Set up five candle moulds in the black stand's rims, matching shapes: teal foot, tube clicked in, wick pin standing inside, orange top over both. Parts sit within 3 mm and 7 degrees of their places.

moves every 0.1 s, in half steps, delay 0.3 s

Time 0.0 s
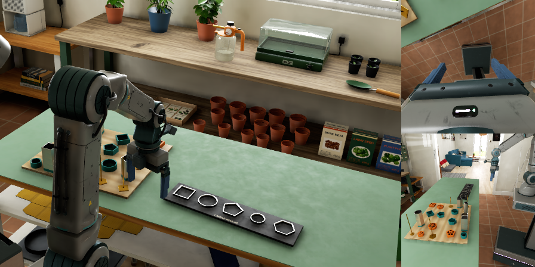C530 R476709537500600500580500441110e450606465

hold
B500500502
B501500508
B503500517
B504500527
B505500536
B506500543
R498500499 B507500551
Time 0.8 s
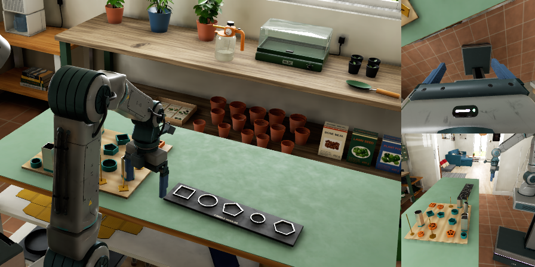C530 R474709538500600500582500443110e450606466

B508500557
R497500501 B509501564
B511501570
B511501575
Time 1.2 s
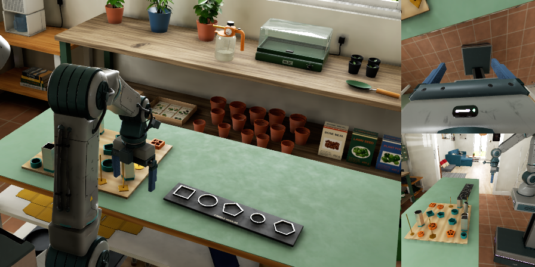C530 R462709544500600500589500454110e448606470

B512501579
B512501583
B513501587
R500500500 B513501589
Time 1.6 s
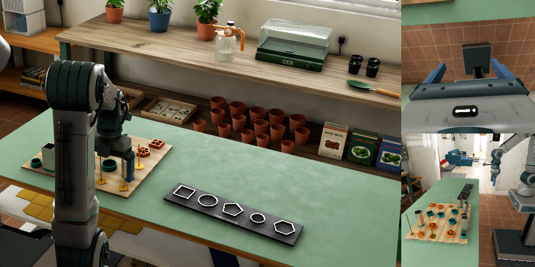C530 R443709551500600500596500472110e444606475

B513501590
B513501590
B513501589
B513501587
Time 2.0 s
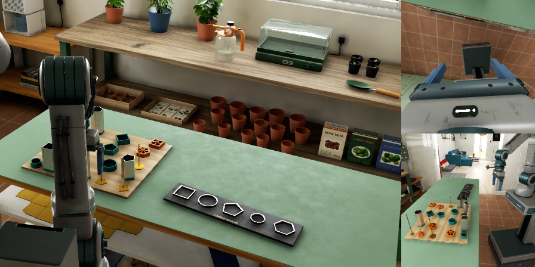C530 R419709554500600500600500496110e438606481

B512501585
B512501582
B511501577
B510501572
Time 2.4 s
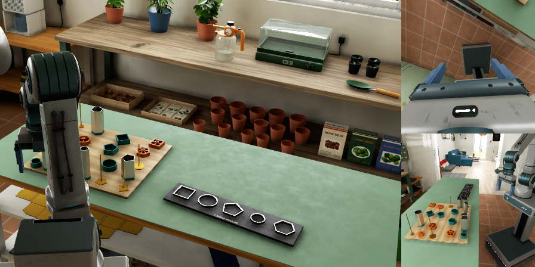C530 R394709550500600500598500521110e431606484

B509501566
B509501560
B508501553
B507501545
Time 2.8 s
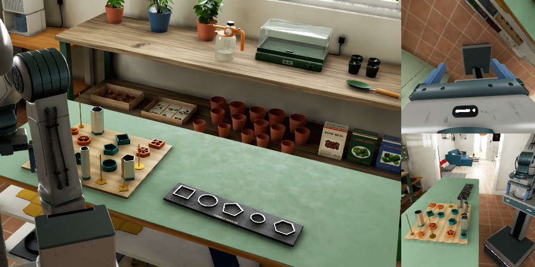C530 R374709542500600500591500541110e424606486

R502500501 B506501537
B504501529
B503501521
B502501512
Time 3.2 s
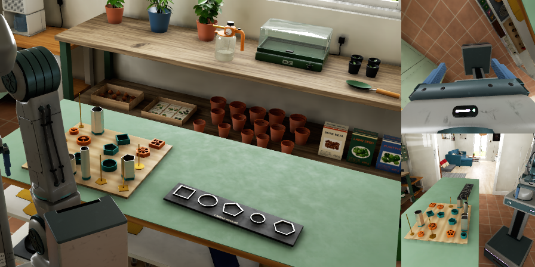C530 R362709535500600500584500554110e420606486

R502498501 B501501503
R501500503 B502501493
B505500483
B509500471
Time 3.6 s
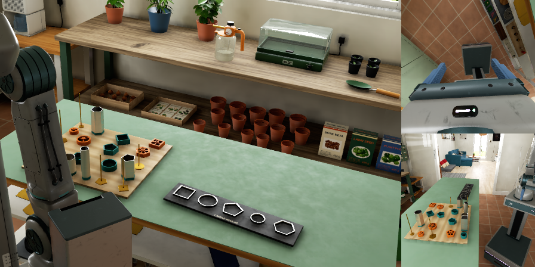C530 R357709532500600500581500559110e418606486

B513500460
R501500503 B516500451
B519499443
B522499434
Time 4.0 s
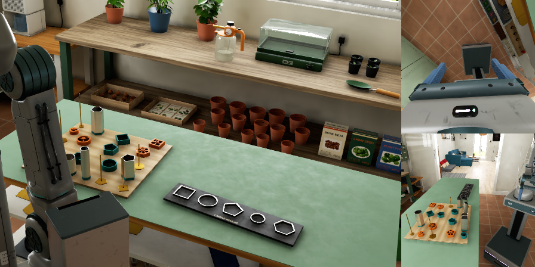C530 R360709538500600500584500555110e418606490

R502500501 B525499427
B526498421
B528498415
B529498411
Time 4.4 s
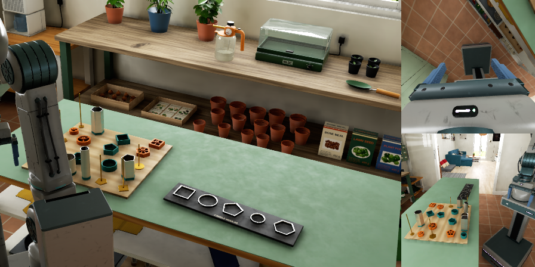C530 R368709556500600500591500541110e418606500

B530497409
B530497407
B530497408
B530497412
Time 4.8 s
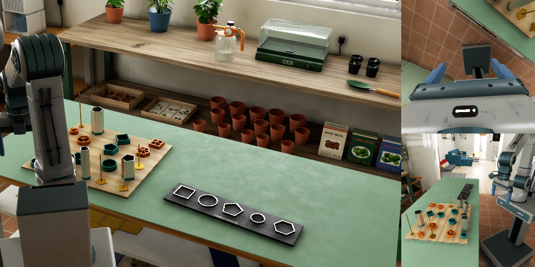C530 R384709579500600500598500520110e420606514

B529497413
B528497418
B526497424
B524498431
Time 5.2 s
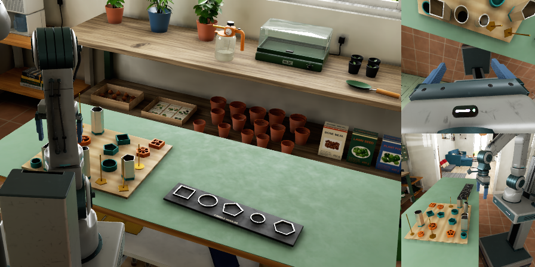C530 R408709599500600500600500495110e427606527

B522498439
B519498448
B516499456
B512499466
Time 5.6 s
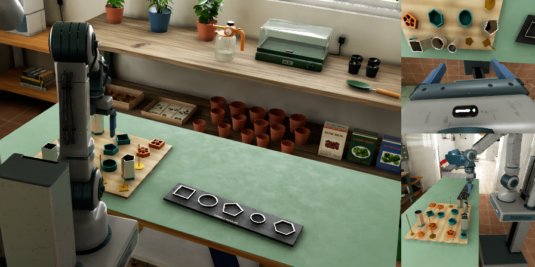C530 R431709612500600500596500474110e434606536

R498498499 B509499475
B505499485
R498500499
R498500499
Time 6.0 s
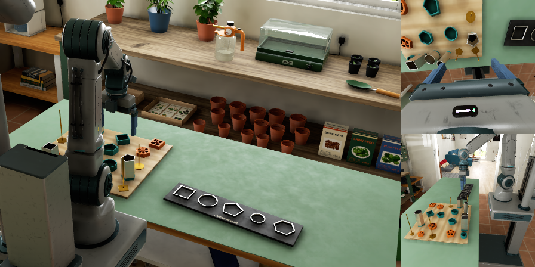C530 R446709616500600500593500462110e439606541

hold
hold
hold
hold
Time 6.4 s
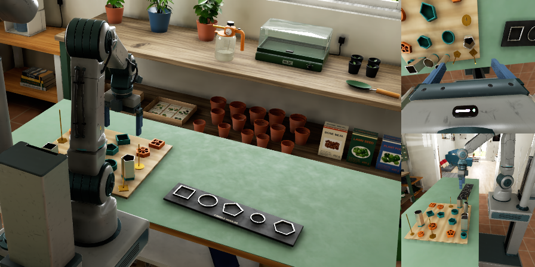C530 R447709617500600500592500461110e439606541

R488506508500500500460 B500500500
R474514517500500500460
R452526532500498500463
R435534543
R424540549
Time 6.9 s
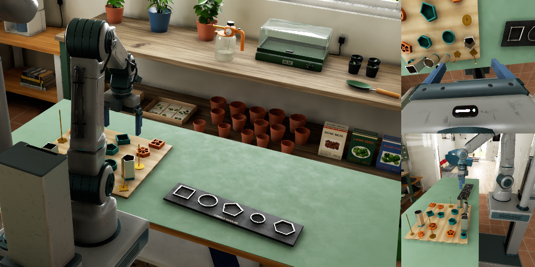C530 R446710618500600500592500461086e439606543

R419542551500498500500
R418544553
R418546553502498501500
R421550552502498501500
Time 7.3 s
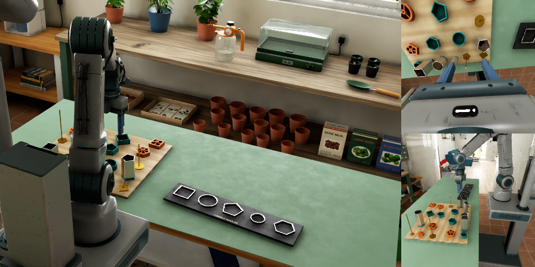C530 R432717626500600500592500462064e438609556

R421554550
R429564547
R439574540500498500500
R456580528
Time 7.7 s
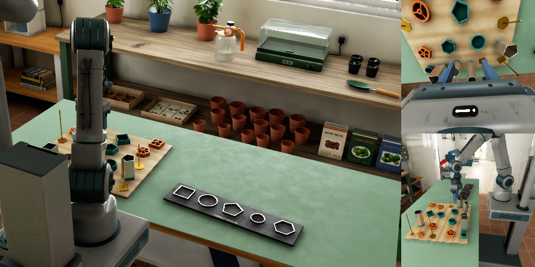C530 R416727637500600500593500463064e433615572

R474580517501498503500
R488564508
R497542503
R500520500
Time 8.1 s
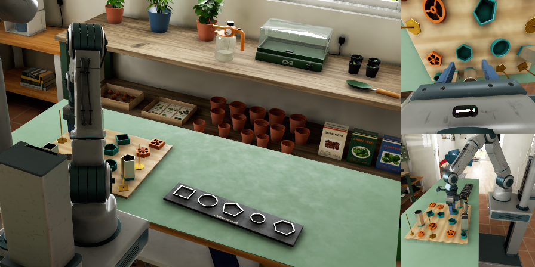C530 R404742645501600500593499464064e427625586

hold
hold
hold
R500510500
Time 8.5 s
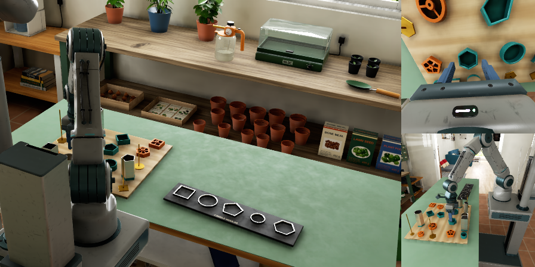C530 R403750645499600500593501464064e427627589

R500522500
R500532500
R500532500
R500524500501500498500
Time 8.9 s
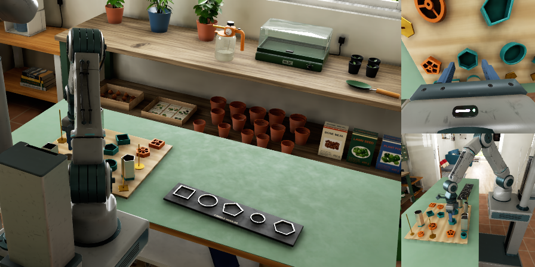C530 R403752645499600500593501464064e426628590

R500518500
hold
R500504500500502500460
R500498500500500500460
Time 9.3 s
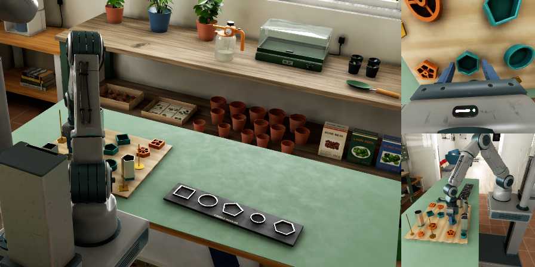C530 R403757645500600500593500464064e425631593

R500498500500500500460
R500498500500500500490
R500500500500500500490
R500500500500500500490
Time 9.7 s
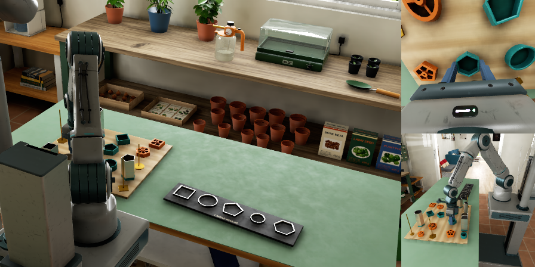C530 R403758645500600500593500464052e425631593

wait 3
R501480498
R503458497
R513428494
R526412489500502500500
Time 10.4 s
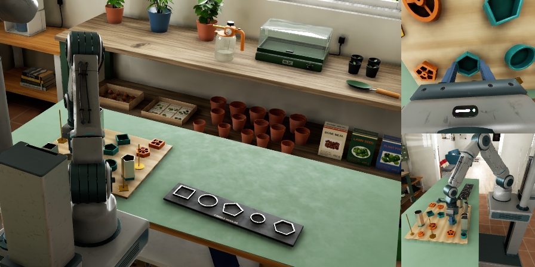C530 R403757645500600500593500464052e425631592

R550410477500506500500
R570422466499508502500
R590442459497510501500
R599460454498510499500
